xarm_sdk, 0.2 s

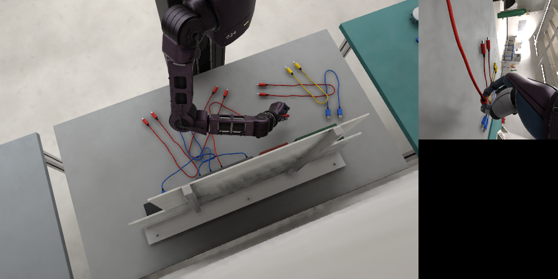R 372 47 899, 50 50 -71, -72 70 -1, 0, tips 10 31 104, 21 49 106, 5 37 55, -9 34 50, -18 33 45. Base. Camera 536 -463 2058, -24 19 -95, 66 75 -2
arm.set_servo_cartesian([371.5, 46.8, 899.0, -179.4, 45.0, -133.6])
arm.set_gripper_position(0)
arm.move_thumb(10.4, 30.6, 103.8)
arm.move_index(20.8, 48.6, 105.5)
arm.move_middle(5.4, 36.7, 55.1)
arm.move_ring(-8.5, 34.0, 50.0)
arm.move_little(-18.0, 33.4, 45.2)
base.move(0.0, 0.0, 0.0)

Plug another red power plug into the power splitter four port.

arm.set_servo_cartesian([372.2, 39.5, 929.9, -179.5, 45.0, -133.7])
arm.move_thumb(15.4, 44.6, 98.8)
arm.move_index(15.8, 32.6, 98.5)
arm.move_middle(5.4, 37.7, 53.1)
arm.move_ring(-8.6, 35.0, 48.6)
arm.move_little(-17.9, 34.3, 43.6)
